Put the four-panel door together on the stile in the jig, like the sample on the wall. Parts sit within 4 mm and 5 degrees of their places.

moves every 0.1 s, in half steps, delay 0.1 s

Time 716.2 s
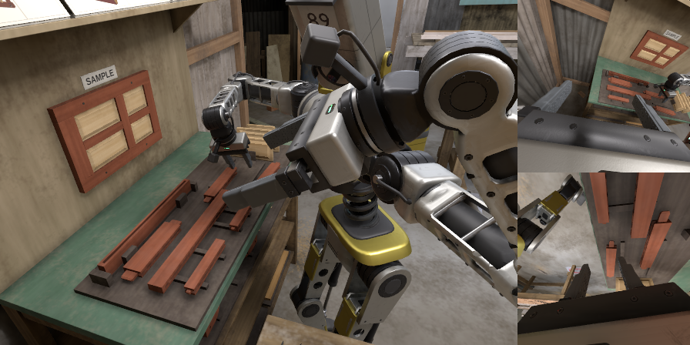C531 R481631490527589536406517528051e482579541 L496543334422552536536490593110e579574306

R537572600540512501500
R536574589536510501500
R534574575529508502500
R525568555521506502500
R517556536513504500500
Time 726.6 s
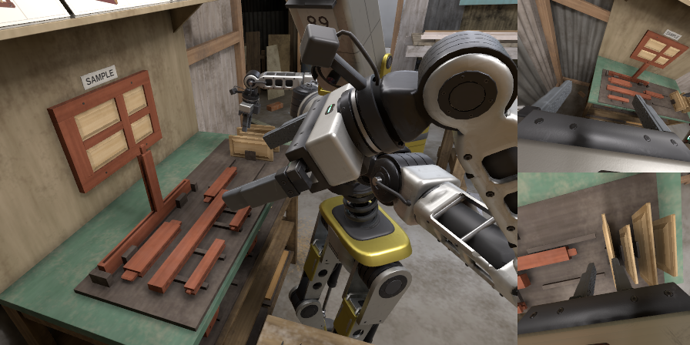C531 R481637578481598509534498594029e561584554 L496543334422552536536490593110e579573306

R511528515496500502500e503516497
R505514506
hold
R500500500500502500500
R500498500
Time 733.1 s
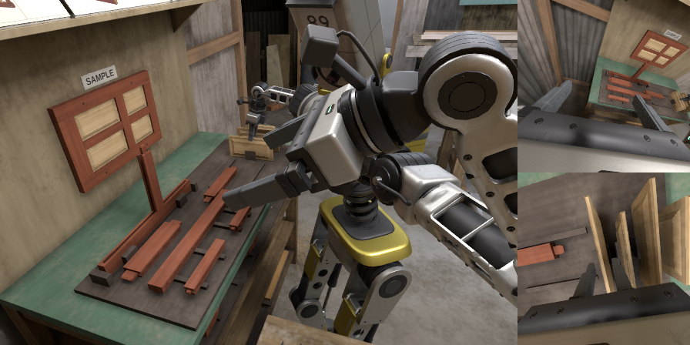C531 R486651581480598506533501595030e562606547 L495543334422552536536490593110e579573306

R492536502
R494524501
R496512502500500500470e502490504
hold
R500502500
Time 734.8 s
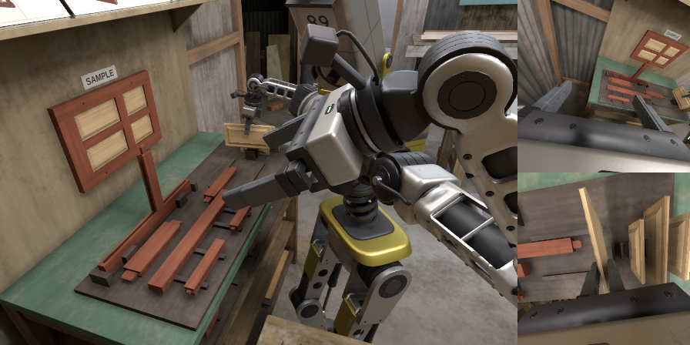C531 R481636570479598505522500597015e560601550 L495543334422552535536490593110e579573306

R463438390500466500500e461464525
R460440389499466498500e449462528
R458440389498466501500e433454526
R456442390498466501500e416460523
R454444389498466501500e403464518
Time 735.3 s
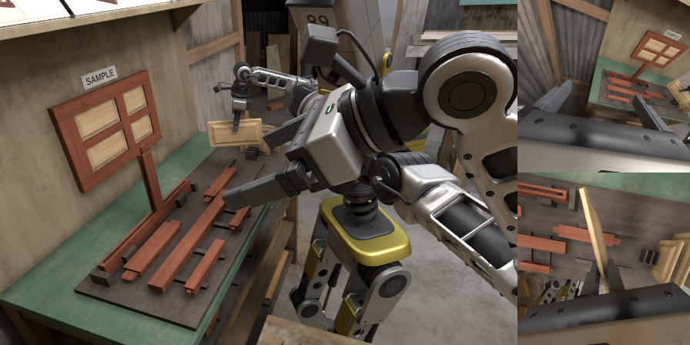C531 R471620540479598498491500600015e549590557 L495543334422552535536490593110e579573306

R450444391500466500500e389462511
R448446392500466500500e377460499
R446448391498466501500
R442448392498466501500
R440452393500466500500
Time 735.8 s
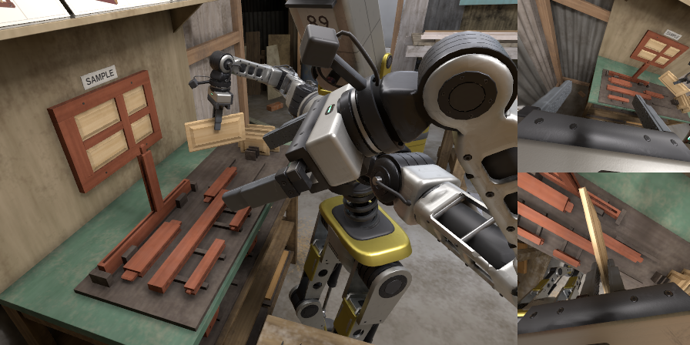C531 R455603507481598491457500590015e511577557 L495543334422552535536490593110e579573306

R437454395500466500500
R435456396498466501500e398450441
R431460397498466501500e410448433
R428462401499466503500
R422464402499466503500
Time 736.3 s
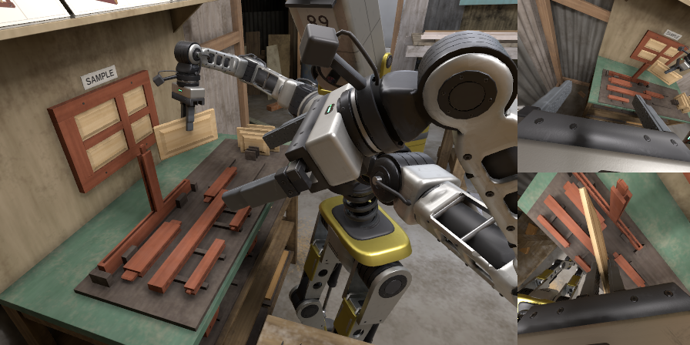C531 R439592482486598486432501574015e487565544 L495543334422552535536490593110e579573306

R419470405501466502500
R413476410501466502500
R408482414499468503500
R408492428499472503500
R410500442499476503500
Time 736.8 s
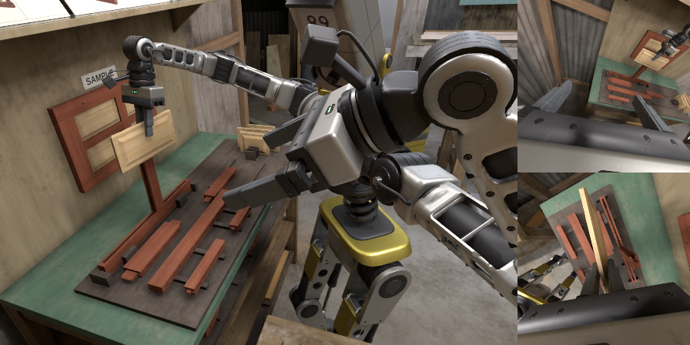C531 R417585456491598482412501548015e467557516 L495543334422552535536490593110e579573306

R422508463501482502500
R439512482501488502500
R461512496
R477508504501498502500
R490504507
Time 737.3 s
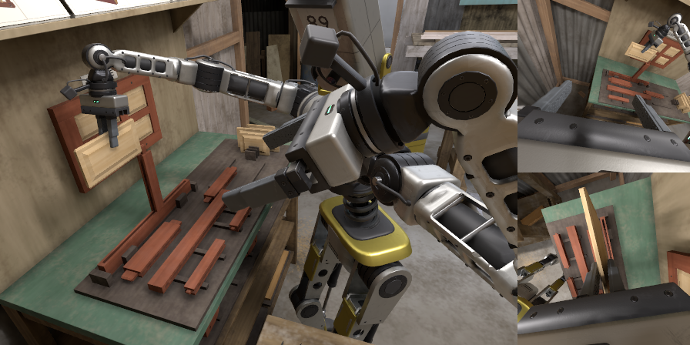C531 R398587446493598481406500534015e461556491 L495543334422552535536490593110e579573306

hold
hold
hold
hold
R499498503
R498498505
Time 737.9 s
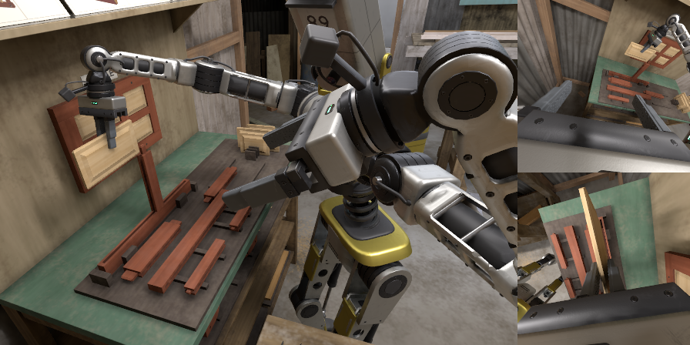C531 R397588446493598481406500534015e460557491 L495543334422552536536490593110e579573306

R499502507
R502508510
R502514510
R501516506
R501522502
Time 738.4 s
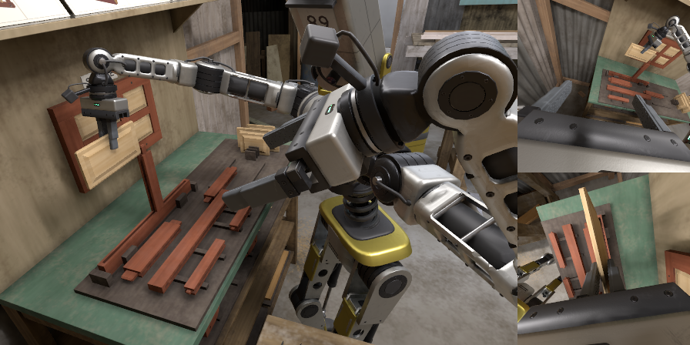C531 R397590449493598481406500534015e460558494 L495543334422552536536490593110e579573306

R501530502
R501544502
R500556500
R500564500
R500568500
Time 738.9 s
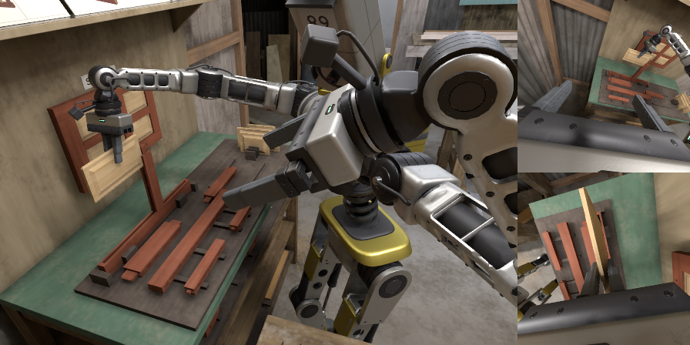C531 R397604449493598481406500534015e460565499 L495543334422552536536490593110e579573306

R502570499
R500570500
R500570500
R500570500
R500572500e500528504
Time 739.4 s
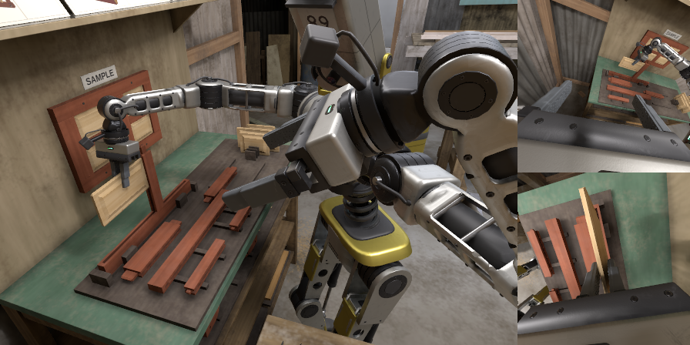C531 R397622449493598481406500534015e459572502 L495543334422552536536490593110e579573306

R500570500e500526504
R500564500e500526500
R500558500e503526501
R500544500e503520501
R501532502
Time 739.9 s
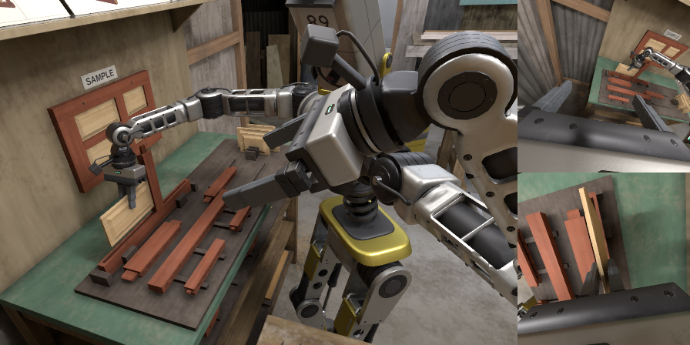C531 R397641449493598481406500534015e459581502 L495543334422552536536490593110e579574306

R501522502
R500518500
R500514500
R500508500500500500500
R500502500
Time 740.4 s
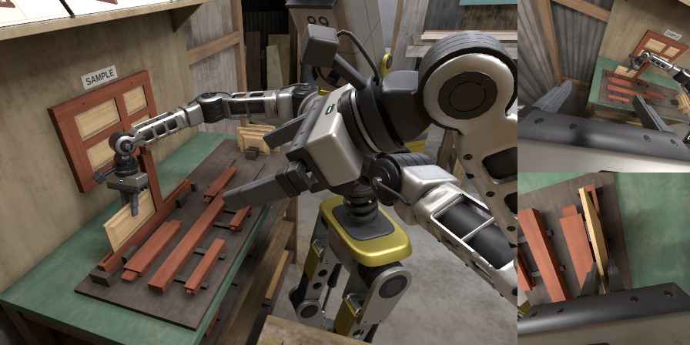C531 R397645449493598481406500534015e459583502 L495543334422552536536490593110e579573306

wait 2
R500502500500500500520
R500500500
R501492502
R501482502
R501460502
R505444502
R515440500
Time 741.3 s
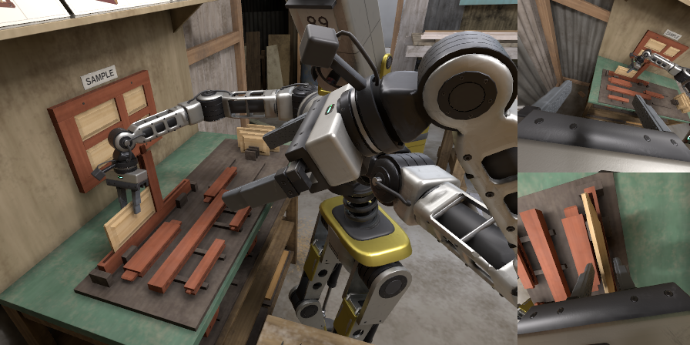C531 R398641449493598481406500534035e459581502 L495543334422552536536490593110e579573306

R527440496498500501495
R538434491495498498500
R545428493489494496500
R552418498478492495500
R560410512464490492500
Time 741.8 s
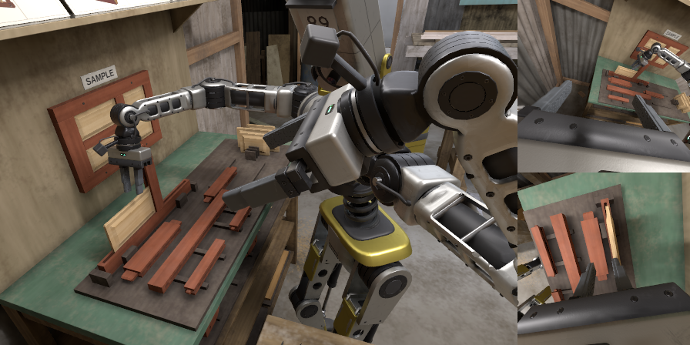C531 R406623448494597476405502532030e462574510 L496543334422552536536490593110e579573306

R567414535450496492500
R566428558444504493500
R555450582446514492500
R543468599453524493500
R534488612463534495500
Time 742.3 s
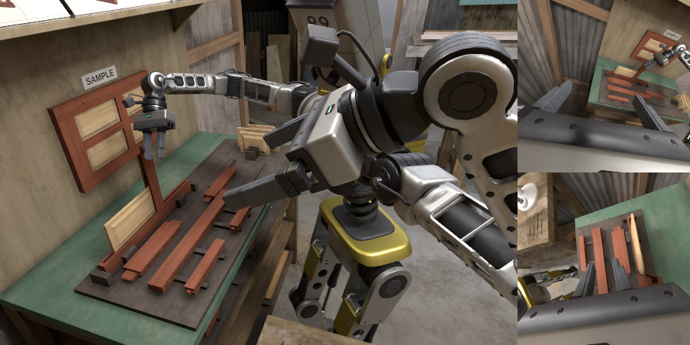C531 R422603460498578438406520528030e479577538 L496543334422552536536490593110e579573306

R528504619471538494500
R526516620478540495500
R525524618487542495500
R528530619492542493500
R533536619497540493500e606486520
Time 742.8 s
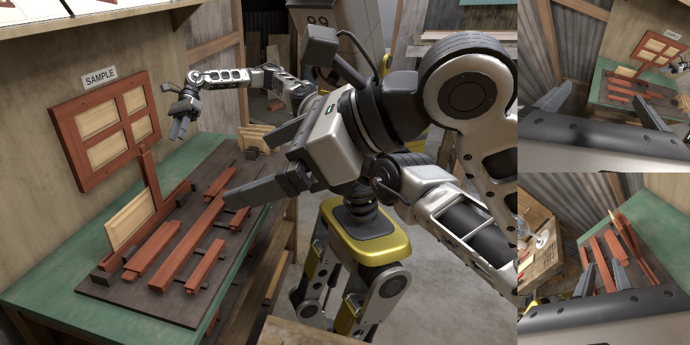C531 R432605495472560426424534556030e519575559 L496543334422552536536490593110e579573306

R536538618499540494500e599492510
R540540616503540492500
R546542615507540490500
R551542615509538491500
R556540613509538491500
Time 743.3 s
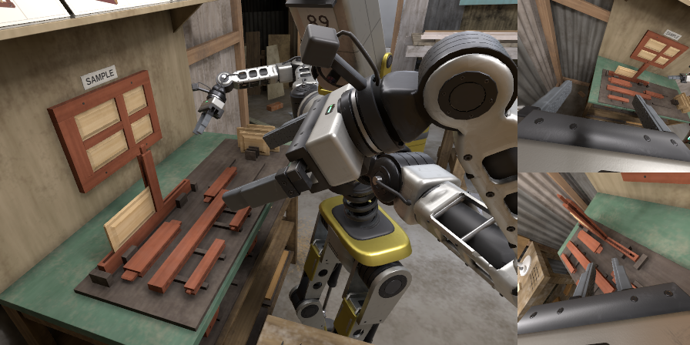C531 R442614524452563440451537579030e540572559 L495543334422552536536490593110e579574306

R561540610511538491500
R565538609515538489500
R570538609517538488500e560480477
R575536606519538489500
R578536603519536489500
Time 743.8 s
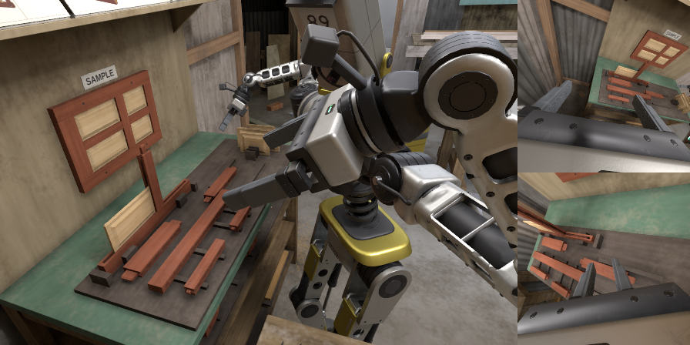C531 R459625555441574468486530594030e559566554 L495543334422552536536490593110e579573306

R583536600520536486500
R586536597522536486500
R582540588523534487500
R573542574520530491500
R558542555516522493500
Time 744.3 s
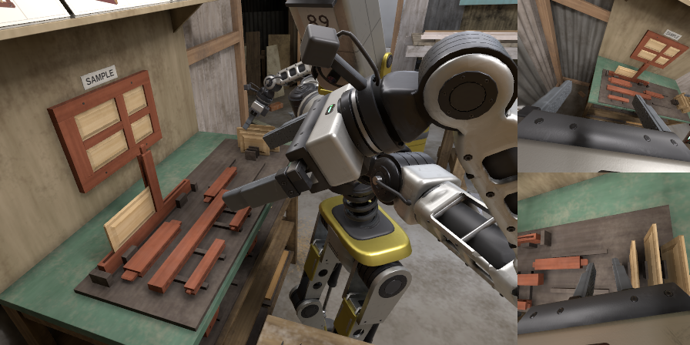C531 R484637583446584506524509597030e569556547 L496543334422552536536490593110e579573306

R541538536512514492500
R523528520506508495500
R510518508
R503508503500502500500
hold
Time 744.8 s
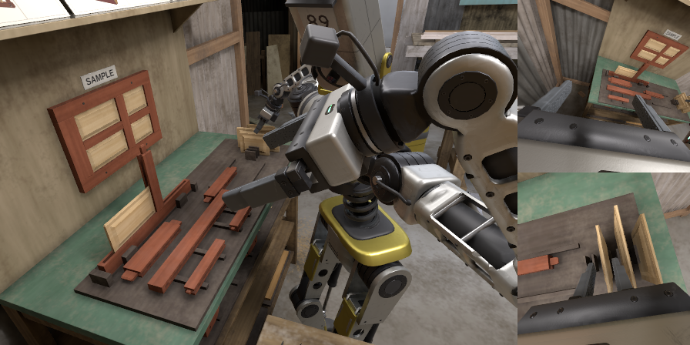C531 R492644591450585517533501594030e567555547 L495543334422552536536490593110e579573306

hold
hold
hold
R496508500
R490518502502500499500
R481532506
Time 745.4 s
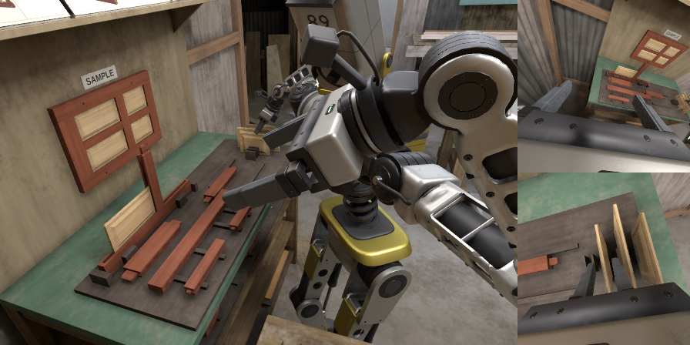C531 R491646591450585518534501594030e565556548 L496543334422552536536490593110e579573306

R475542507e471526522
R475542507
R479536507
R485526507
R491516504500500500469
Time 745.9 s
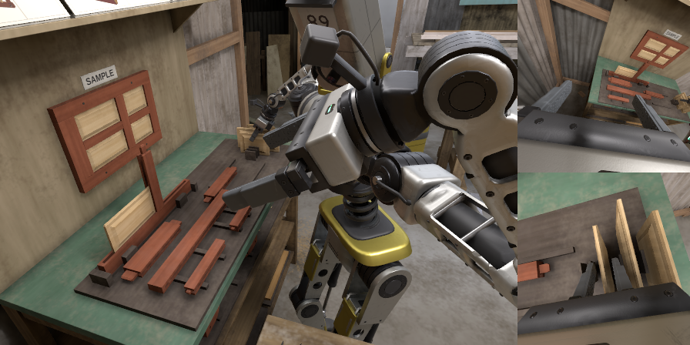C531 R486655593450585518534500594030e559561553 L496543334422552536536490593110e579573306

R496506502
hold
hold
hold
R500494500
R500484500
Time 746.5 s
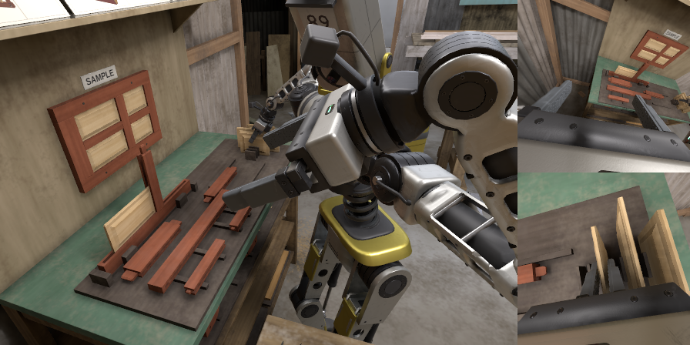C531 R484657593450585518534500594016e558563554 L495543334422552536536490593110e579573306

R500466500
R499450498
R493444490500496500500
R483444477496490500500
R468446453491482500500
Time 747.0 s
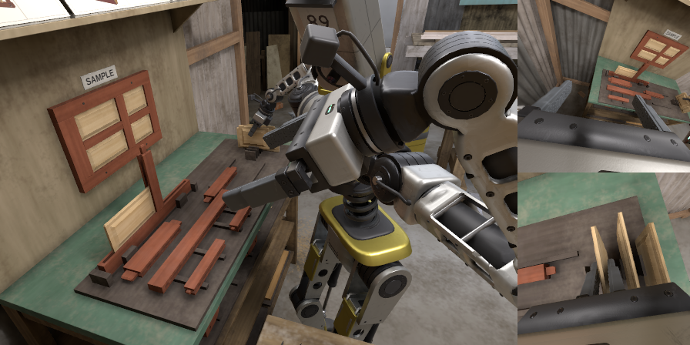C531 R483646592450585517532500595016e560556551 L496543334422552535536490593110e579573306

R451448432487474500500
R439450416484466499500
R432450404484460499500
R433448401485456500500e478518514
R433446401487456501500e471524518
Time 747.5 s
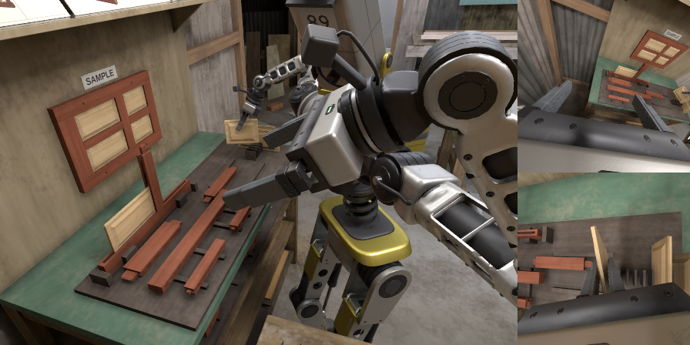C531 R468631570451586491503512599016e557557552 L495543334422552535536490593110e579573306

R431444402489456505500e460518518
R433446401491456504500e449516519
R433446401494456505500
R432446404496456506500
R433446405498456505500
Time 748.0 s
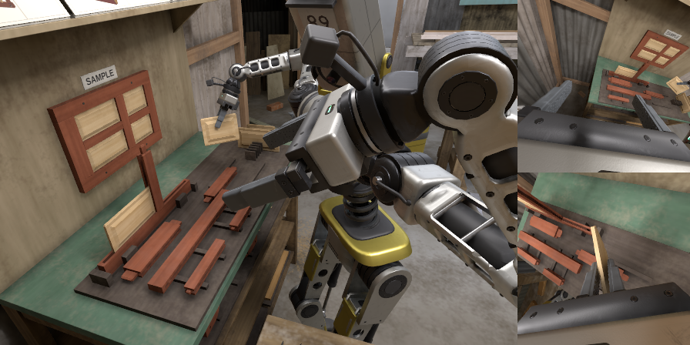C531 R450616543458583464461519590016e542562557 L495543334422552535536490593110e579573306

R434446405501454506500
R434448405503454507500
R433448407504456509500
R433448407507458510500
R434448409507458510500
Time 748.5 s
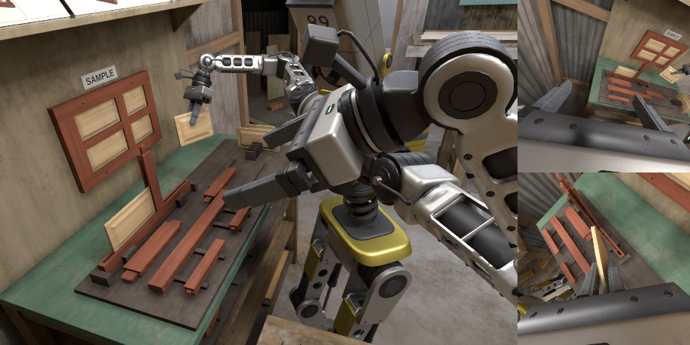C531 R433603520470582451429515568016e520570559 L496543334422552535536490593110e579573306

R439450414509462509500
R444454420509464511500e385528441
R455462435509470509500
R465472452508478507500
R478484471504488505500
